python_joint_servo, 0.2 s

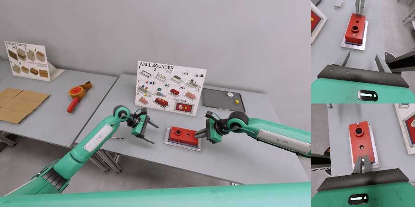R joints 37 71 -66 124 -102 45 -31, 433 -237 75, 16 54 -82, 96 -27 0, 8. L joints 24 23 -41 107 -105 79 -56, 448 -13 82, -19 -74 -65, -97 26 -1, 81. Torso joints 746. Base. Head -2 49. Camera 132 -5 684, 66 -3 -75, -4 -100 0
right.servo_j([0.645, 1.238, -1.155, 2.156, -1.775, 0.793, -0.533])
right.gripper.move(0.008)
left.servo_j([0.411, 0.401, -0.718, 1.869, -1.833, 1.384, -0.974])
left.gripper.move(0.081)
torso.move(0.746)
base.move(0.000, 0.000, 0.000)
head.move(-0.040, 0.849)

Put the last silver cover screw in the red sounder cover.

right.servo_j([0.641, 1.234, -1.158, 2.150, -1.780, 0.792, -0.534])
right.gripper.move(0.000)
left.servo_j([0.411, 0.400, -0.718, 1.867, -1.832, 1.385, -0.974])
head.move(-0.041, 0.849)
